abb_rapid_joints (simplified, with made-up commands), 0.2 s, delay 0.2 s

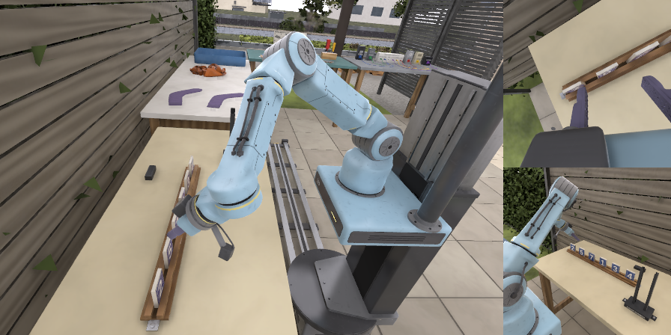R joints -12 53 44 91 -112 73 95, 623 319 173, 63 -18 -76, -29 -96 -1, 72. Torso joints 516. Camera 513 711 596, -8 -84 -54, -100 5 8
MoveAbsJ [-12.2,53.4,44.0,91.4,-112.0,73.0,95.2], v10, fine, tool0;
g_MoveTo 72.0;
Set_torso [516.5];

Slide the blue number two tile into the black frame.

MoveAbsJ [-16.5,56.3,44.0,90.6,-116.0,72.9,94.8], v150, fine, tool0;
